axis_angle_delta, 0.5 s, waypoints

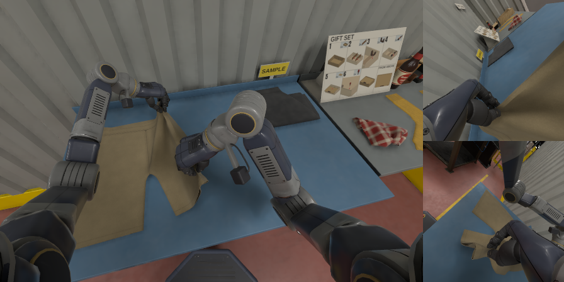R 345 45 1004, 13 -2 -99, -13 99 -3, 0, tips 13 38 125, 21 51 126, 8 55 126, -13 49 122, -28 49 109. L 650 195 947, 14 -9 -99, -47 87 -14, 0, tips 15 -37 125, 22 -50 126, 5 -51 126, -12 -47 122, -28 -49 109. Base. Head 0 53. Camera 109 1 1447, 60 0 -80, 0 -100 0

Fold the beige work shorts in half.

right position: -0.2 1.6 1.2; rotation: -0.30 -0.95 -0.06 0.6; thumb: 0.8 4.4 -2.5; index: -0.2 -2.3 -1.2; middle: -0.3 -1.4 -0.7; ring: 0.0 -0.1 -0.1; little: 0.0 0.0 0.0
left position: -0.2 1.0 0.8; rotation: -0.76 -0.60 -0.26 1.3; thumb: 0.5 -4.3 -2.5; index: -0.5 2.5 -1.3; middle: 0.0 1.3 -0.7; ring: 0.0 0.0 0.0; little: 0.0 0.0 0.0
base: 0.0 0.0 0.0
head: 0.0 -0.1
